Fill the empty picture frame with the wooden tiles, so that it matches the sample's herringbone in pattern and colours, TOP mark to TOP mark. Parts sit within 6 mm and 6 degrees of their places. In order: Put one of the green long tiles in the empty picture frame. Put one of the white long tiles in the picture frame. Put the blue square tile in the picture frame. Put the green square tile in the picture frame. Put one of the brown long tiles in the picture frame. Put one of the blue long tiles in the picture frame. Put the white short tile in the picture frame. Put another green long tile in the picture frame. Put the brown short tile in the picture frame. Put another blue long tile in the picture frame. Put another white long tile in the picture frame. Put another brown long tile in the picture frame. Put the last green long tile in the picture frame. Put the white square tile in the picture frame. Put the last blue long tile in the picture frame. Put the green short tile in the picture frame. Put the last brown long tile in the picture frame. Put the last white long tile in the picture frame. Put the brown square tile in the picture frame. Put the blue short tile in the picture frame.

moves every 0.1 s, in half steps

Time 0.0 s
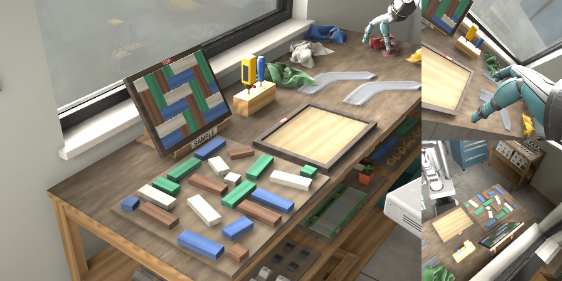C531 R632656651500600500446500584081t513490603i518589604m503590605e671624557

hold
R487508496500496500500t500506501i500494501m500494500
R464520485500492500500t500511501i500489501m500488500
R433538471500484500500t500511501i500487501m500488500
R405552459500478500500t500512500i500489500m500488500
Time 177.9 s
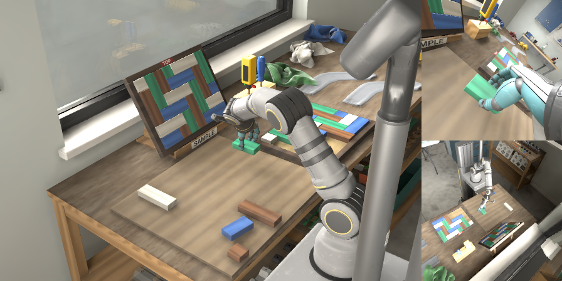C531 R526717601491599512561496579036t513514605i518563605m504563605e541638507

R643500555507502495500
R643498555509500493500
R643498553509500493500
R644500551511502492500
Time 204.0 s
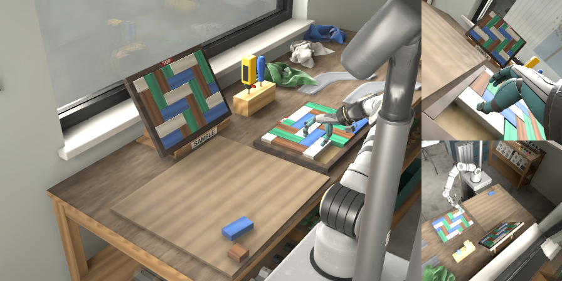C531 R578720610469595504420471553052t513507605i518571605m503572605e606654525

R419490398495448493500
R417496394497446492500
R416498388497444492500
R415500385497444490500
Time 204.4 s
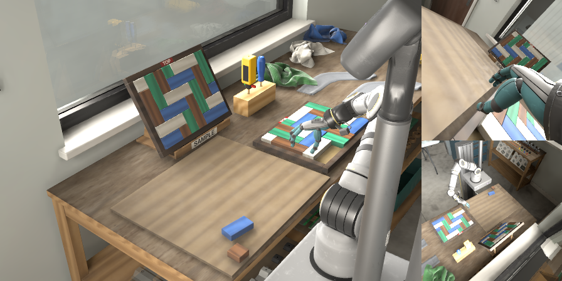C531 R566719594473596495407475529052t513507605i518571605m503572605e603647521

R413500381497444490500
R412500375497444490500
R411500371499446490500
R413500369499446490500
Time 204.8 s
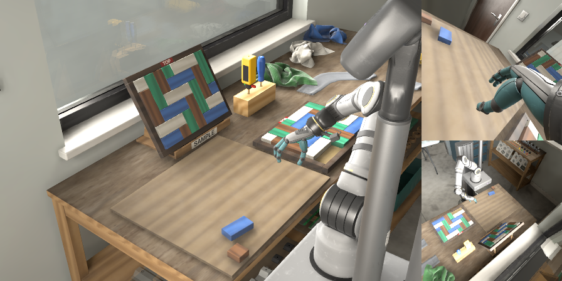C531 R552719575481597487402481501052t513507605i518571605m503572605e597640517

R415500366501448490500
R415500366501450490500
R419500364501452490500
R420500362501454490500
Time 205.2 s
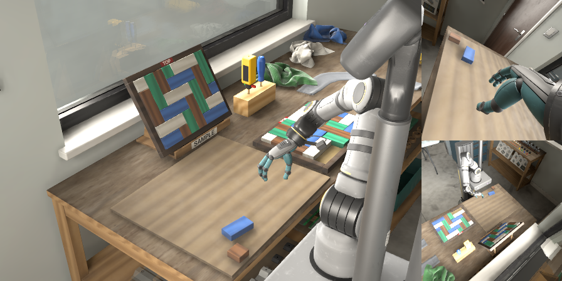C531 R540719554490598484404486474052t513507605i518571605m503572605e589633510

R422502361501454492500
R422502361503456492500
R424500361503458492500
R426500359503460492500
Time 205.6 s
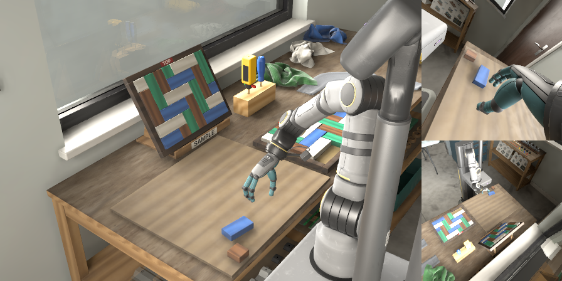C531 R528719532499599484413491452052t513507605i518571605m503572605e580627501

R430500358505462491500
R432502358505462491500
R434506360505464493500
R439512365503466494500
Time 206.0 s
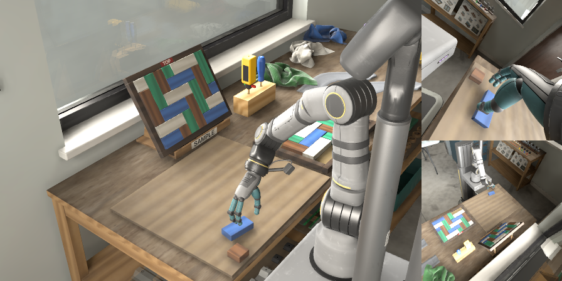C531 R517719510507599488424497435052t513507605i518571605m503572605e568624488

R453530393503474495500e497502506
R468542428502482498500e533510580
R481538464e542514597
R488522486e528512569
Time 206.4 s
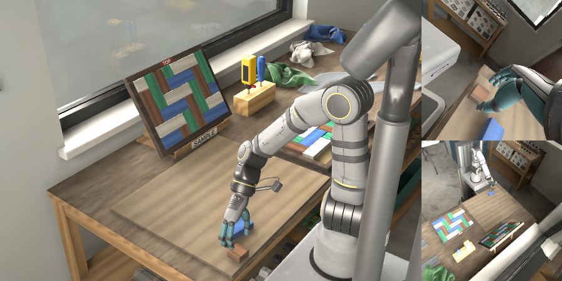C531 R511725496511599491433500426052t513507605i518571605m503572605e570625493

Re512508531
hold
hold
hold
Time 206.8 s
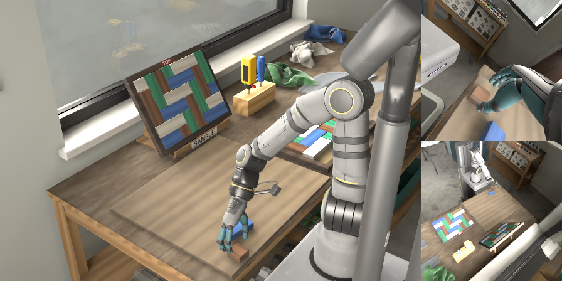C531 R510726495510599491433500426052t513507605i518571605m503572605e571626497

hold
hold
hold
R502500502
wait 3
R500512500
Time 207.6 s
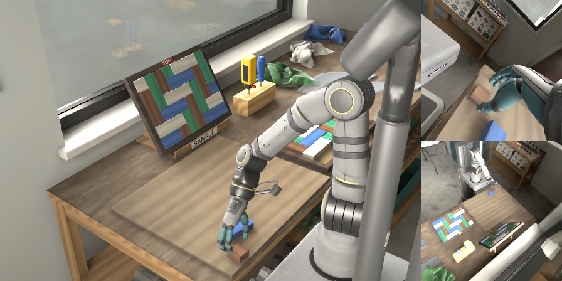C531 R511726495510599491433500426052t513507605i518571605m503572605e571626497

R500524498
R500534498
R500534500t500503500i500497500m500497500
R500526500t500508500i500491500m500492500
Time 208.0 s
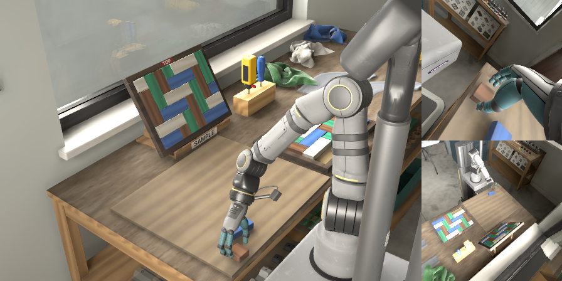C531 R511730495510599490433500426051t513508605i518571605m503572605e572628503

R500516502t500504500i500495500m500494500
R500508502t500505500i500497500m500499500
Rt500501500i500498500m500498500
Rt500504500i500495500m500495500
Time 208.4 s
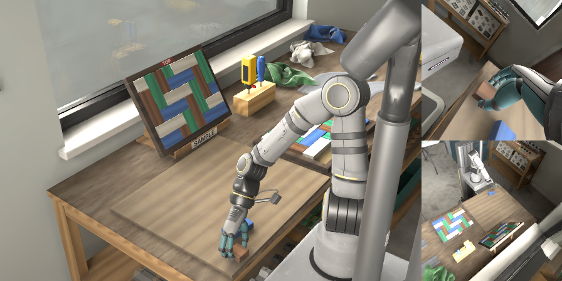C531 R511732495510599491433500426040t513513605i518565605m503566605e572629506

Rt500499500i500500501
Rt500501500i500499500m501500500
Rt500507499i500497499m500500499
R500496500t501513498i500493498m500498499
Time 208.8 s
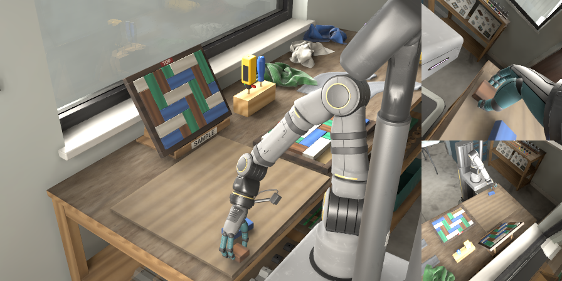C531 R511732495510599491433500426039t513513605i518564605m503564605e572629506

R500474502t501515497i500492498m500496499
R500450502
R503440510500502500500i500490499m500495499
R510444517500504498500e448474360
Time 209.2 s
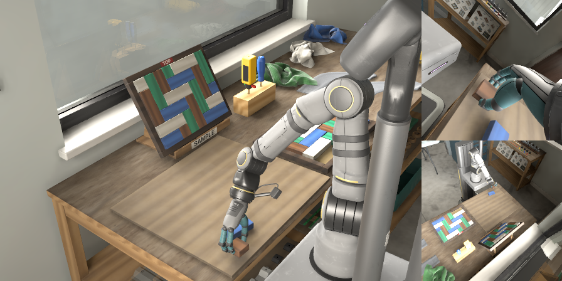C531 R511727496510599491433500426037t513515604i518564605m503564605e572626497

R511452523498506498500e421488349
R511456525498508500500
R512456531498510502500
R527466561497518505500
